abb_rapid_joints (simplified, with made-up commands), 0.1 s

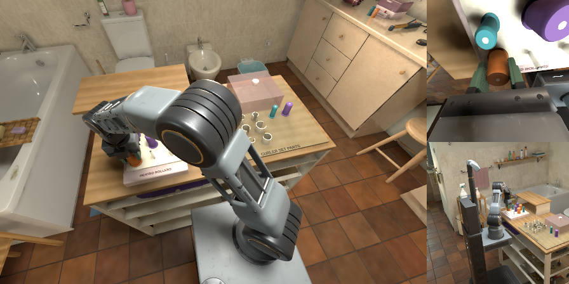R joints -49 28 94 0 58 47, 376 367 89, 0 0 -100, 4 -100 0, 37. Torso joints 443. Base. Camera 10 151 620, 56 -12 -82, -20 -98 0
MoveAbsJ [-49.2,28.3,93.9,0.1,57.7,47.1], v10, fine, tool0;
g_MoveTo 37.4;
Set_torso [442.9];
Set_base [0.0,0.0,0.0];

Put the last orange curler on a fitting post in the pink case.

MoveAbsJ [-49.2,28.5,93.9,0.1,57.6,47.1], v10, fine, tool0;
g_MoveTo 52.4;
Set_base [0.1,0.0,0.0];
